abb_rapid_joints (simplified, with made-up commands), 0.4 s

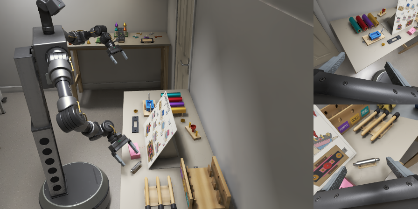R joints -5 74 -59 113 41 -70 -88, 339 -604 933, 45 -62 -64, -81 -58 0, 110. L joints 46 56 -35 116 -69 -6 -103, 528 250 1147, 39 -61 -69, -84 -54 0, 110. Torso joints 911. Base. Camera 70 -1699 1968, 31 79 -53, 93 -36 0
T_ROB_R: MoveAbsJ [-5.1,73.6,-58.7,112.9,40.8,-70.1,-87.6], v10, fine, tool0;
T_ROB_R: g_MoveTo 109.5;
T_ROB_L: MoveAbsJ [46.4,55.7,-35.3,116.5,-68.7,-5.6,-103.0], v10, fine, tool0;
T_ROB_L: g_MoveTo 110.0;
Set_torso [910.9];
Set_base [0.0,0.0,0.0];

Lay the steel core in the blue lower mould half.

T_ROB_R: MoveAbsJ [-5.2,70.9,-52.6,104.1,24.7,-65.1,-77.4], v150, fine, tool0;
T_ROB_L: MoveAbsJ [46.3,55.8,-35.3,116.5,-68.6,-5.6,-103.0], v10, fine, tool0;
